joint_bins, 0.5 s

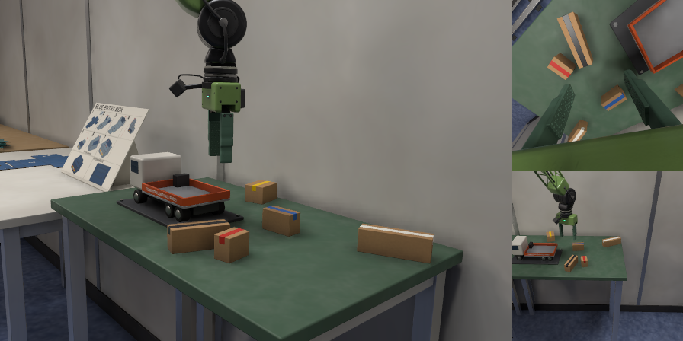R joints 8 30 113 0 37 -11, 755 -93 170, 0 0 -100, -5 100 0, 74. Torso joints 645. Base. Camera 563 -960 313, 29 94 -19, 96 -29 3

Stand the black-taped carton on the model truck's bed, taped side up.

140 134 152 128 98 107 148 128 128 128 128
